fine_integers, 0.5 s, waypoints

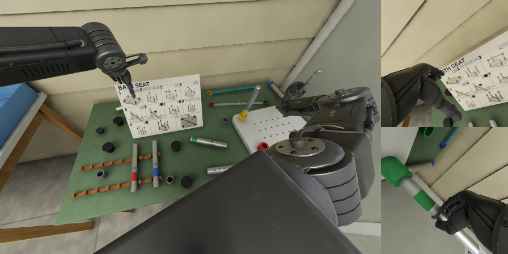R 309 -854 186, -26 -96 7, 96 -26 -5, 18, tips 13 23 104, 19 54 105, 3 53 105, -11 54 102, -23 50 92. L 568 -31 343, 0 0 -100, -100 0 0, 81, tips 13 10 103, 18 -89 104, 3 -90 105, -11 -90 102, -24 -88 86. Base. Camera 116 -38 652, 49 -28 -82, -49 -87 0
30902,-85410,18572,13227,10731,-14716,1827,1325,2274,10416,1877,5377,10487,337,5344,10501,-1079,5351,10192,-2336,5034,9195,56778,-3105,34330,22220,-22206,-53,8060,1266,1034,10330,1774,-8907,10424,333,-8957,10524,-1054,-9008,10211,-2367,-8790,8573,0,0,0

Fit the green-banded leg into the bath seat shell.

30893,-85403,14877,13224,10736,-14719,410,1629,5930,8666,1653,3378,9740,420,4040,9997,-981,4802,9993,-2334,5114,9192,56797,-3076,34374,22217,-22208,-39,8060,1266,1034,10330,1774,-8907,10424,333,-8957,10524,-1054,-9008,10211,-2367,-8790,8573,30,-14,0
